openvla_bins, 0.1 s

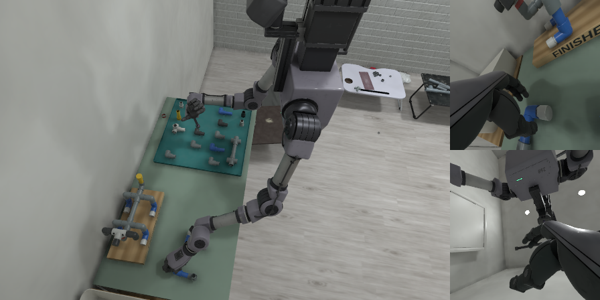R -156 -157 1347, -37 38 -85, 76 -40 -51, 73, tips 15 3 125, 25 91 126, 5 91 126, -11 40 66, -27 38 59. L -213 510 1322, -5 73 68, 93 -20 29, 53, tips 14 -13 124, 23 -80 126, 5 -81 126, -11 -40 61, -27 -38 56. Base. Camera 1428, 3 -57 -82

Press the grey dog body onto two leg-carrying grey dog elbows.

128 128 128 128 128 128 193 128 128 128 128 128 128 128 128 128 128 128 128 128 128 128 134 115 132 130 129 129 142 128 128 128 128 128 128 128 128 128 128 128 128 128 128 128 128 128 128
